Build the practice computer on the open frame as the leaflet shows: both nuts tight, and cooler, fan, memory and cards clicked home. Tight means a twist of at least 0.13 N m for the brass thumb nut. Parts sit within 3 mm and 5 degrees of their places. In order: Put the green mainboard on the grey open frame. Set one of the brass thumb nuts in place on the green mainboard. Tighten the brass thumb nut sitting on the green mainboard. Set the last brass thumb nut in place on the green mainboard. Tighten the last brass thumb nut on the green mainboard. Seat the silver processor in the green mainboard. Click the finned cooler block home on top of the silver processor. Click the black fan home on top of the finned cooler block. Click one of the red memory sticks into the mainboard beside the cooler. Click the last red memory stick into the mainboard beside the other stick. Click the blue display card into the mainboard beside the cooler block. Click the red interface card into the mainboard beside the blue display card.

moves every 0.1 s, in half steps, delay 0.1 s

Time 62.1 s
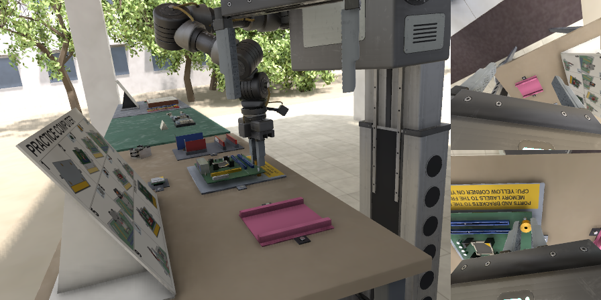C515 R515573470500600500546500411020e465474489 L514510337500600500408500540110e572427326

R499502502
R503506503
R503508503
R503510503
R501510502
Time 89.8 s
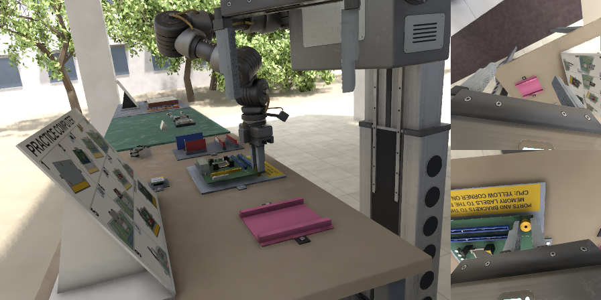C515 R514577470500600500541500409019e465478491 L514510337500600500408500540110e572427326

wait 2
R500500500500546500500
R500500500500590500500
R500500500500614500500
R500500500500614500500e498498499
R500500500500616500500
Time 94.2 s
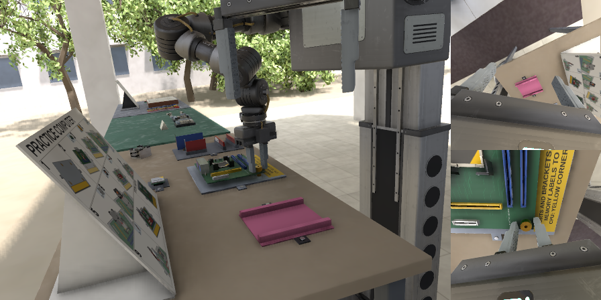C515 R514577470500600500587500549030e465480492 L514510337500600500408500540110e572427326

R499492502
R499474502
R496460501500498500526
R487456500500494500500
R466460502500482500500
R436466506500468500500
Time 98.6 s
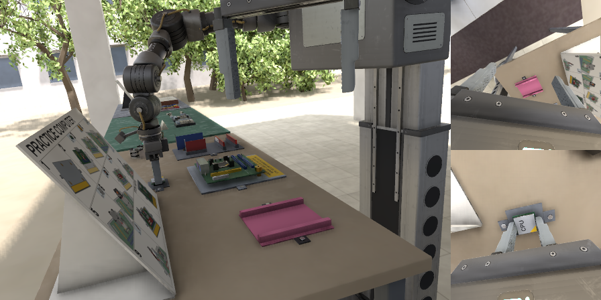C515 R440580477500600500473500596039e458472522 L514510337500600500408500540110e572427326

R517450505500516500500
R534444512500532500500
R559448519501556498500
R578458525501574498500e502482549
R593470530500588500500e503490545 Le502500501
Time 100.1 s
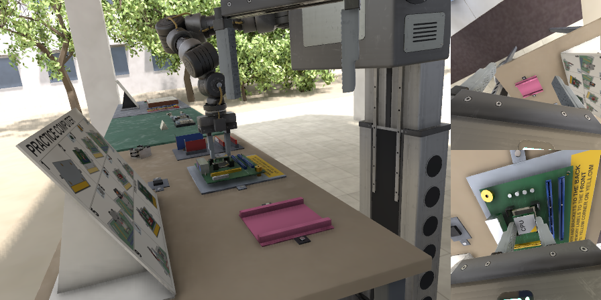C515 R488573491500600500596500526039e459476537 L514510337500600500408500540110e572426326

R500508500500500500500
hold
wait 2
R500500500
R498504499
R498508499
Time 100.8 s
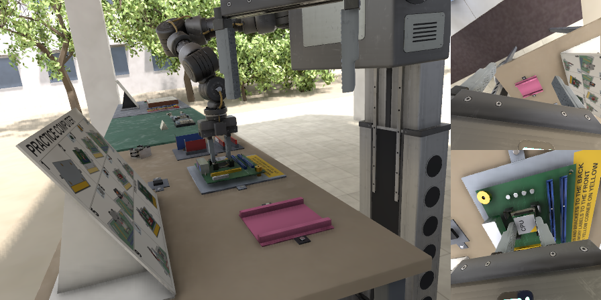C515 R488574491500600500596500526039e459477537 L514510337500600500408500540110e572426326

R500508500
R500508500
R500510500
R500510500
R500508500
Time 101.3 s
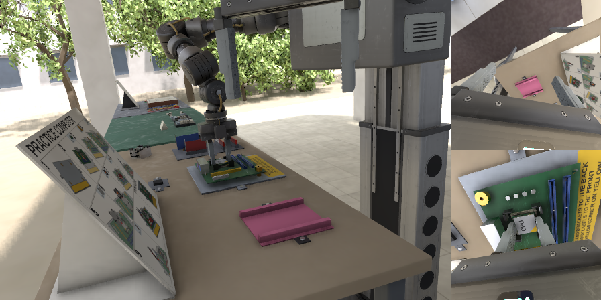C515 R488577491500600500596500526039e459479537 L514510337500600500408500540110e572426326

R501506498
hold
hold
hold
R500500500
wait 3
R500500500500500500510
R500500500500500500507
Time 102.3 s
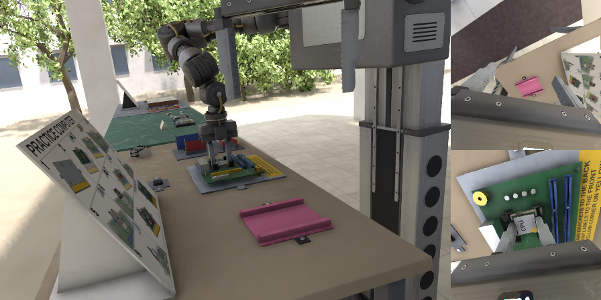C515 R488577491500600500596500526039e459479537 L514510337500600500408500540110e572426326

hold
hold
hold
R500486500
R500468500500500500530
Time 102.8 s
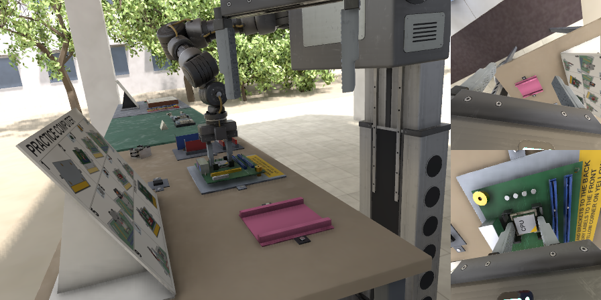C515 R488577491500600500596500526046e459479537 L514510337500600500408500540110e572426326

R500452500
R499444504
R485450514500496500500
R466462530500492500500
R443474552500486500500
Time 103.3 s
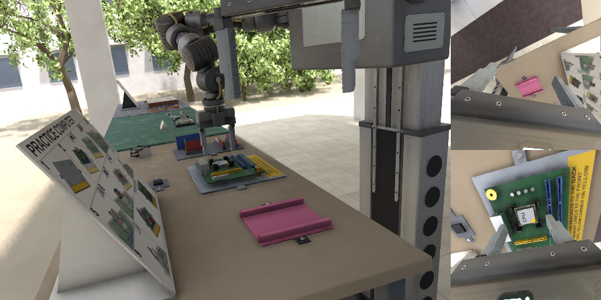C515 R486566492500600500596500527076e459471539 L514510337500600500408500540110e572426326

R423480569500480500500e526472597
R412486578500478500500e533474601
R407490583500476500500
R409494584500476500500
R407498583502476501500
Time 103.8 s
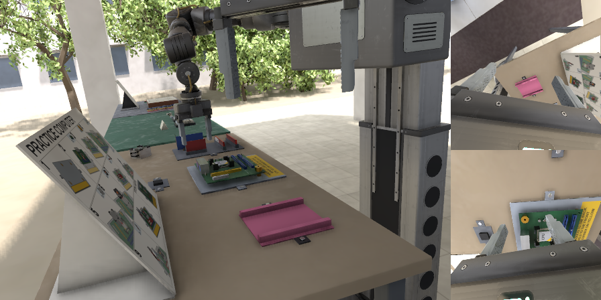C515 R467561509500600500590500543076e466464563 L514510337500600500408500540110e572426326

R407500581502476501500
R407502583500476500500e521492535
R405502582499476502500
R404504584501476502500
R407508583502474501500
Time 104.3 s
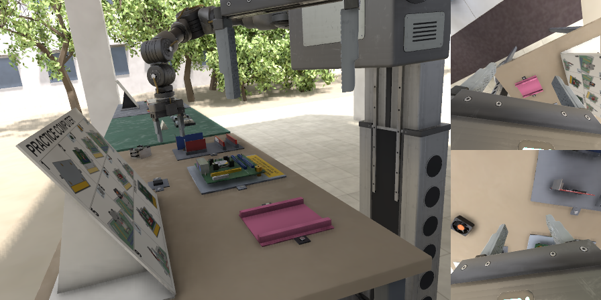C515 R443561530500600499579500561076e472463575 L514510337500600500408500540110e572426326

R407510581500474500500
R407512581500476500500
R405516581501476502500
R414520573501478502500
R423524565502480501500e468546432
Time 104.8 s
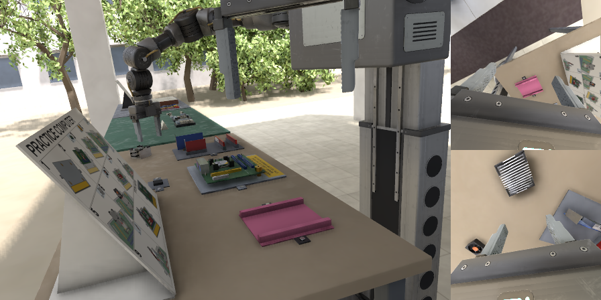C515 R419564552501600499564500577076e469466571 L514510337500600500408500540110e572426326

R442526548502484501500e472552433
R465526527501490502500e480548448
R481518513e489530467
R494512505500498500500e495512482
Re498502493
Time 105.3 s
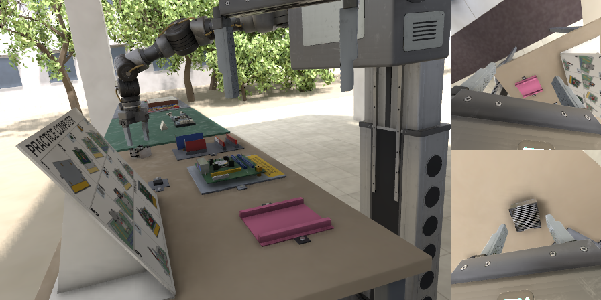C515 R405570563500600500555500584076e463477556 L514510337500600500408500540110e572426326

hold
hold
R502500501502514501500
R502500501500530500500
R501502498500552500500
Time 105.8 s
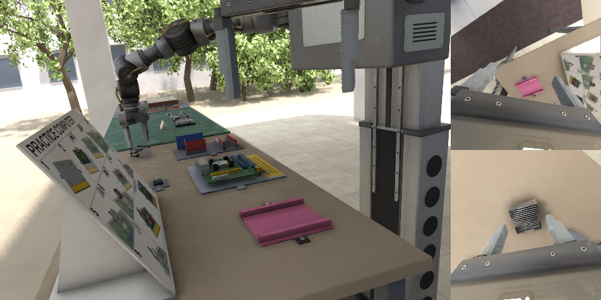C515 R405570563500600500557500582076e463476556 L514510337500600500408500540110e572426326

R501502498500570500500
R501502498500584500500
R500502500500590500500
R502504499500592500500
R502504499500592500500
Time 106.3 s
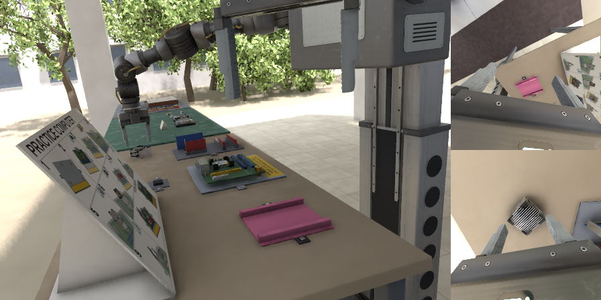C515 R405570563500600500595500533076e463480554 L514510337500600500408500540110e572426326

R502502501500592500500e497512489
R501502498500584500500e498506493
R501504498500570500500e499504498
R501508498500552500500e498508493
R500520500500530500500e498518479
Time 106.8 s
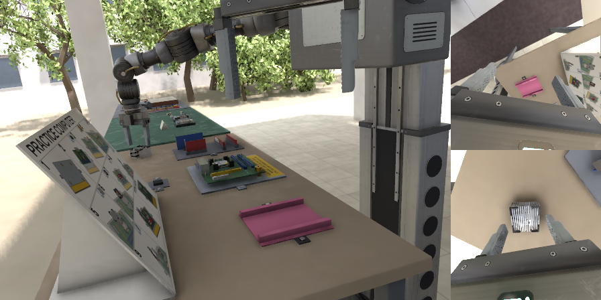C515 R406571563500600500589500454076e463483552 L514510337500600500408500540110e572426326

R500534500e498530466
R500540500e496536463
R500538500e500534473
R500522500
R500508500
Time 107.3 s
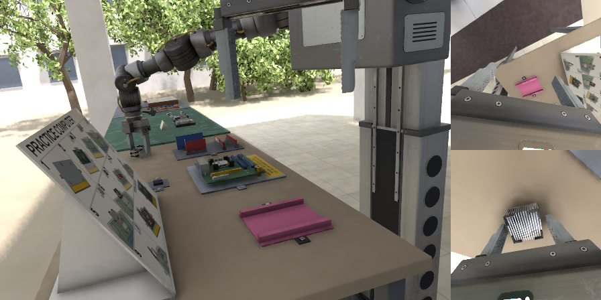C515 R406579563500600500585500447076e463490546 L514510337500600500408500540110e572426326

hold
hold
hold
R500500500500500500460
R500500500500500500460
R500500500500500500460
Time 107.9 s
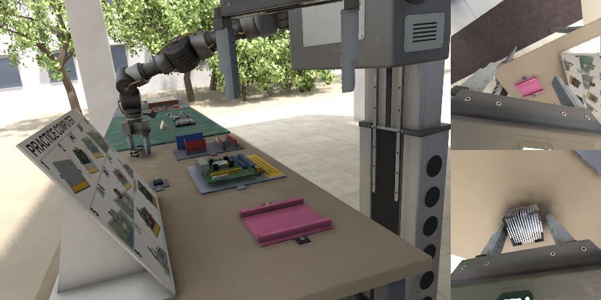C515 R406580563500600500585500447076e463491545 L514510337500600500408500540110e572426326

R500498500500500500460
R500498500500500500490
R500500500500500500490
R500500500500500500490
hold
R502490501e500488513
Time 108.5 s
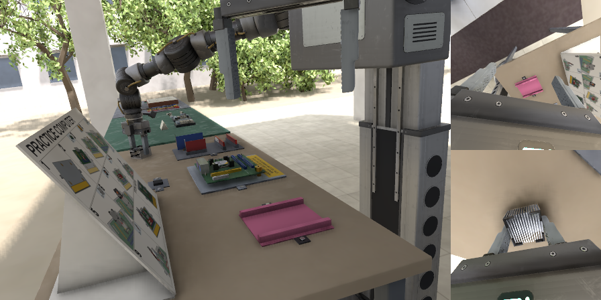C515 R405580563500600500585500447057e463491545 L514510337500600500408500540110e572426326

R502474499e501466538
R513462491501492498500e510446572
R530454477501478498500e522444596
R542452464498464499500
R554454451498452501500
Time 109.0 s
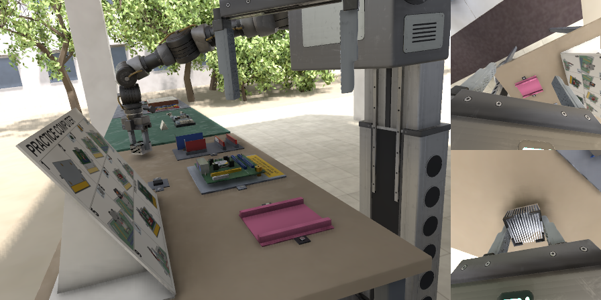C515 R408574561500600501588500453057e465482558 L514510337500600500408500540110e572427326

R568462439498442499500
R582466428500432500500
R590470420501424498500
R598474414501420498500
R599478412499418498500e505472510
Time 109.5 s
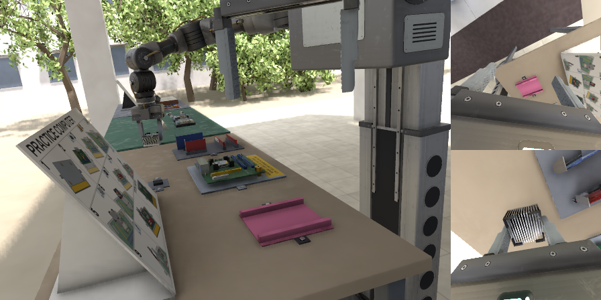C515 R426564545499600501600501505057e473474576 L514510337500600500408500540110e572426326

R603484412499416498500e497470497
R601486413499416498500e488476484
R602492409501416496500e477478464
R601494411501416496500e469482449
R603496412501414498500e466492440
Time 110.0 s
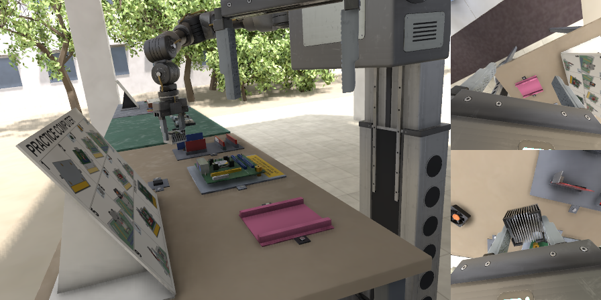C515 R451560523499600500571501570057e472468575 L514510337500600500408500540110e572426326

R603500412501414498500e461490420 Le500498500
R601508413501416498500e457490400
R598514414501418498500e457500383
R585522425501430498500
R569530441501444498500
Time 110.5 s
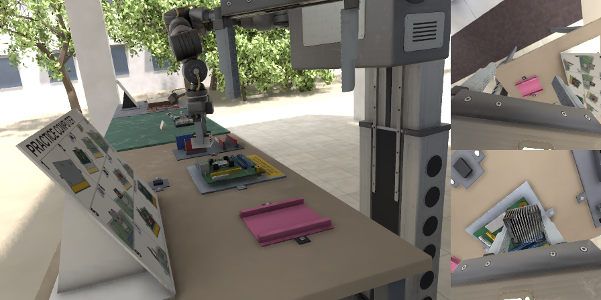C515 R477561500499600500504500600057e462466552 L514510337500600500408500540110e572426326

R545534461499462498500
R524536482498480499500
R507526496500494500500
R502512499
R499502498500500500500
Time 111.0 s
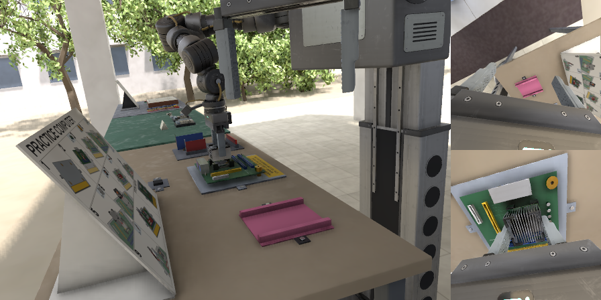C515 R487569492500600500474500597057e459474538 L514510337500600500408500540110e572426326

hold
hold
hold
R500504500
R500508500
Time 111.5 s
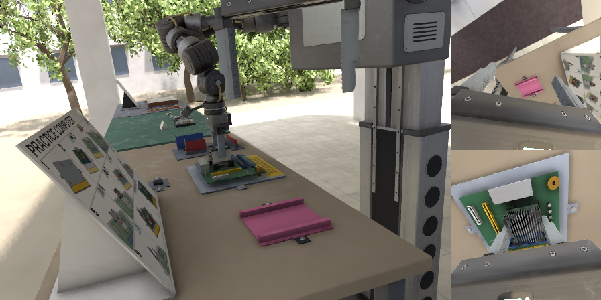C515 R487569491500600500474500597057e459474538 L514510337500600500408500540110e572426326

R500510500
R500510500
R500512500
R500516500
R500518500
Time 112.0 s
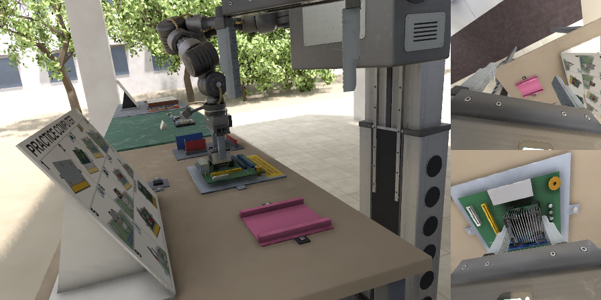C515 R487571491499600499474500597057e459476538 L514510337500600500408500540110e572426326

R500522500
R500524500
R498500499500500500500
R498500499501500498500
hold
hold
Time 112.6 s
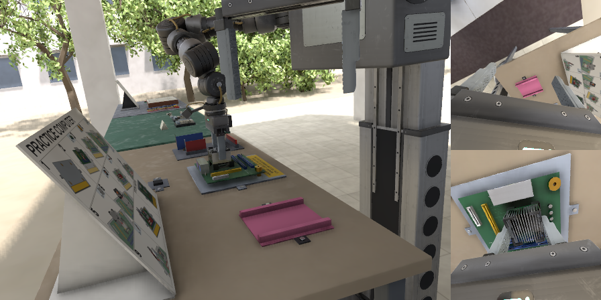C515 R487571491499600500474500597057e459475538 L514510337500600500408500540110e572426326

hold
hold
R502500501
hold
hold
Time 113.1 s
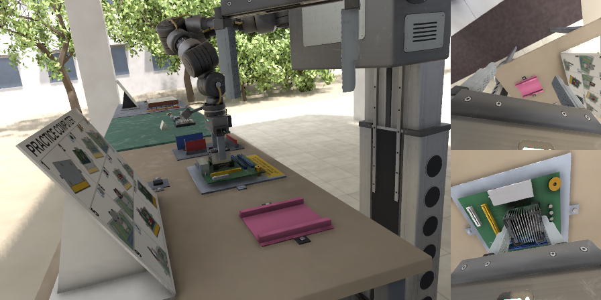C515 R487571491499600500474500597057e459476538 L514510337500600500408500540110e572426326

R502498501
hold
hold
hold
R500494500
R500490500
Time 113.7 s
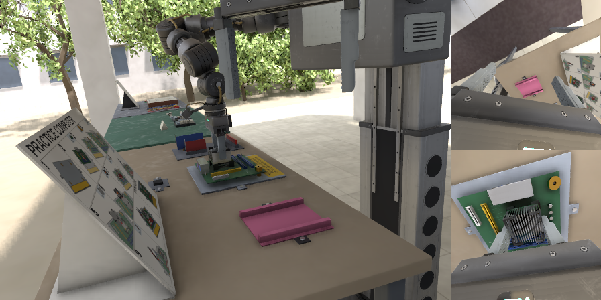C515 R487570491500600500474500597057e459475538 L514510337500600500408500540110e572426326

R500490500
hold
hold
hold
R502502501501500498500
R503504503501500496500
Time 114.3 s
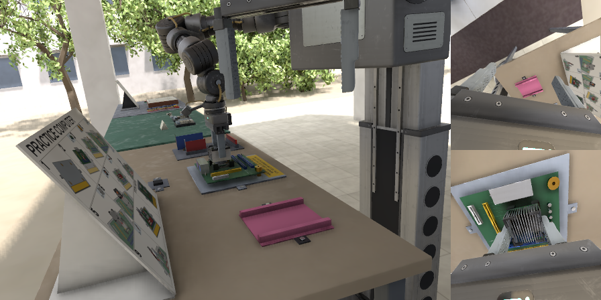C515 R487569491500600500474500596057e459474538 L514510337500600500408500540110e572426326

R505506504
R504508501
R502508501
R500506500
R500504500
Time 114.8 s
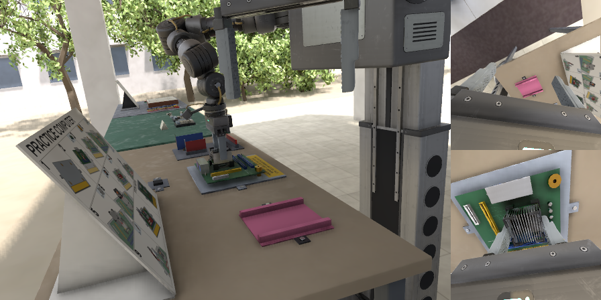C515 R488571491501600500474500596057e459476538 L514510337500600500408500540110e572426326

hold
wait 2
R500500500
R500502500
R500504500
R500506500
